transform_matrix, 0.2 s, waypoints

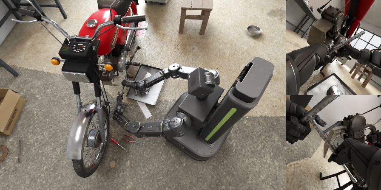R 681 86 233, 63 0 -78, 72 39 58, 0, tips 11 48 93, 17 25 96, 5 39 51, -9 36 47, -18 35 43. L 611 140 220, -11 -99 1, -93 10 -34, 0, tips 46 -84 66, 19 -39 47, 4 -38 44, -10 -36 39, -24 -37 41. Base. Camera -34 563 1551, 34 -33 -88, -79 -61 -7
right matrix: -0.305 0.717 0.627 0.681 0.921 0.389 0.003 0.086 -0.242 0.578 -0.779 0.233; gripper: 0.000; thumb: 0.011 0.048 0.093; index: 0.017 0.025 0.096; middle: 0.005 0.039 0.051; ring: -0.009 0.036 0.047; little: -0.018 0.035 0.043
left matrix: -0.339 -0.934 -0.114 0.611 0.048 0.104 -0.993 0.140 0.939 -0.343 0.010 0.220; gripper: 0.000; thumb: 0.046 -0.084 0.066; index: 0.019 -0.039 0.047; middle: 0.004 -0.038 0.044; ring: -0.010 -0.036 0.039; little: -0.024 -0.037 0.041
base: 0.000 0.000 0.000

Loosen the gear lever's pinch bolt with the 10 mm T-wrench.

right matrix: -0.310 0.712 0.630 0.680 0.920 0.392 0.010 0.084 -0.240 0.582 -0.777 0.237; thumb: 0.021 0.071 0.074; index: 0.020 0.012 0.086; middle: 0.005 0.038 0.052; ring: -0.009 0.035 0.047; little: -0.018 0.034 0.044
left matrix: -0.367 -0.923 -0.114 0.613 0.030 0.111 -0.993 0.139 0.930 -0.368 -0.013 0.222; thumb: 0.046 -0.084 0.065; index: 0.019 -0.041 0.046; middle: 0.004 -0.040 0.044; ring: -0.011 -0.038 0.039; little: -0.025 -0.038 0.040
